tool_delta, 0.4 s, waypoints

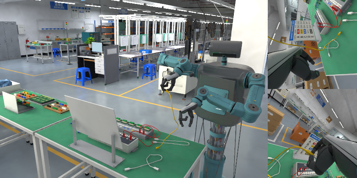R 202 398 1286, -24 96 -11, -88 -27 -40, 0, tips 17 35 106, 19 56 108, 7 44 63. L 317 568 1165, -5 82 -57, 100 0 -8, 15, tips 15 -26 124, 16 -68 125, 7 -44 74. Base. Camera 832, 0 28 96, 100 -1 0

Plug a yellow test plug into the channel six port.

R505530431455500498500t502516490i503484490m500500500 L505500498500500500499t500500501i500500500m500500500 B500500500
